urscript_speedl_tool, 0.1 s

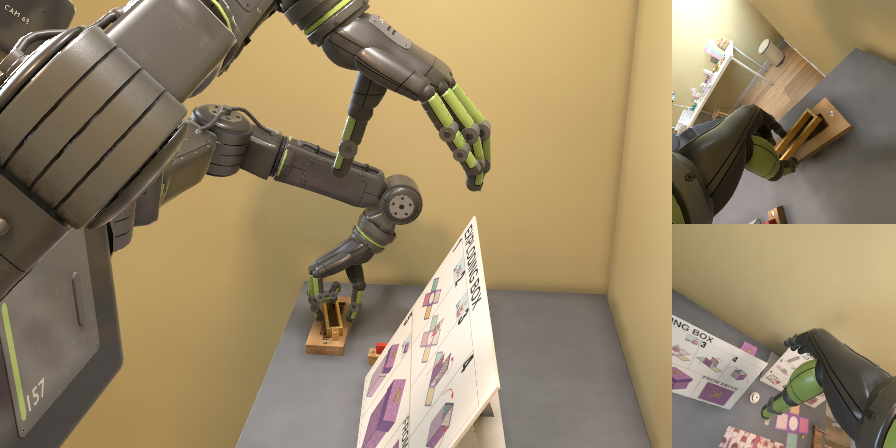R 57 245 731, 0 100 0, 98 0 -18, 96, tips 15 -12 123, 21 106 124, 4 106 125, -13 107 122, -28 104 102. L -18 669 1259, -2 99 -17, 99 -1 -16, 22, tips 15 -21 124, 15 -73 126, 7 -44 75, -10 -40 66, -21 -39 60. Base. Camera 1504, -1 38 93, 100 2 0

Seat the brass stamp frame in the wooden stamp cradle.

speedl(in_tool([0.000, 0.000, 0.000, 0.00, 0.00, 0.00]), a=5) # right
rq_move(0) # right
set_thumb([0.000, 0.000, 0.000]) # right
set_index([0.000, 0.000, 0.000]) # right
set_middle([0.000, 0.000, 0.000]) # right
set_ring([0.000, 0.000, 0.000]) # right
set_little([0.000, 0.000, 0.000]) # right
speedl(in_tool([0.007, -0.004, -0.004, -0.04, -0.09, -0.22]), a=5) # left
rq_move(198) # left
set_thumb([0.000, 0.000, 0.000]) # left
set_index([0.000, 0.000, 0.000]) # left
set_middle([0.000, 0.000, 0.000]) # left
set_ring([0.000, 0.000, 0.000]) # left
set_little([0.000, 0.000, 0.000]) # left
set_base([0.000, 0.000, 0.00])
